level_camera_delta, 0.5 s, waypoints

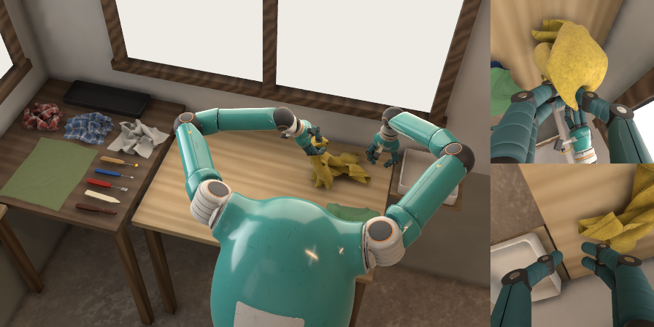R 442 1523 1342, -1 100 9, -85 -6 53, 25, tips 0 -22 145, 12 20 146, -12 20 147. L 225 1450 1355, 58 78 23, 18 -40 90, 2, tips 0 8 142, 12 -11 145, -12 -11 145. Base. Camera 2407, -2 75 66, 100 2 0

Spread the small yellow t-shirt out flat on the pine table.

R500500500500500500499t500500500i500500500m500500500 L467469510498501495498t500485492i500514494m500514494
